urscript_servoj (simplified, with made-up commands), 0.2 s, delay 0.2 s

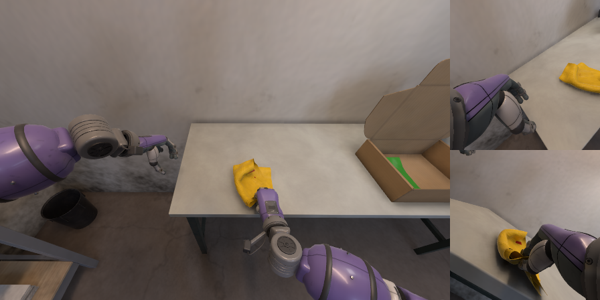R joints 24 42 -61 117 -48 -62 89, 413 -121 847, 56 0 -83, 83 0 56, 0, tips 15 36 125, 23 48 125, 6 48 125, -10 43 56. L joints 77 66 -71 118 59 -51 45, 465 184 983, -5 -20 -98, -96 26 0, 50, tips 15 -14 124, 24 -79 125, 6 -79 125, -10 -40 66. Torso joints 492. Base. Head 0 46. Camera 133 0 1386, 70 0 -72, 0 -100 0
right: servoj([0.4151, 0.7336, -1.0713, 2.0405, -0.8380, -1.0842, 1.5563])
right: rq_move(255)
right: set_thumb([0.015, 0.036, 0.125])
right: set_index([0.023, 0.048, 0.125])
right: set_middle([0.006, 0.048, 0.125])
right: set_ring([-0.010, 0.043, 0.056])
left: servoj([1.3378, 1.1602, -1.2469, 2.0655, 1.0276, -0.8867, 0.7881])
left: rq_move(123)
left: set_thumb([0.015, -0.014, 0.124])
left: set_index([0.024, -0.079, 0.125])
left: set_middle([0.006, -0.079, 0.125])
left: set_ring([-0.010, -0.040, 0.066])
set_torso([0.492])
set_base([0.000, 0.000, 0.0000])
set_head([-0.0008, 0.8015])

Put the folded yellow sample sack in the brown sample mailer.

right: servoj([0.4155, 0.7344, -1.0705, 2.0442, -0.8353, -1.0858, 1.5535])
right: rq_move(214)
right: set_thumb([0.015, 0.028, 0.124])
right: set_index([0.024, 0.064, 0.126])
right: set_middle([0.006, 0.063, 0.125])
right: set_ring([-0.010, 0.041, 0.063])
left: rq_move(155)
left: set_thumb([0.015, -0.021, 0.124])
left: set_index([0.024, -0.072, 0.125])
left: set_middle([0.006, -0.073, 0.125])
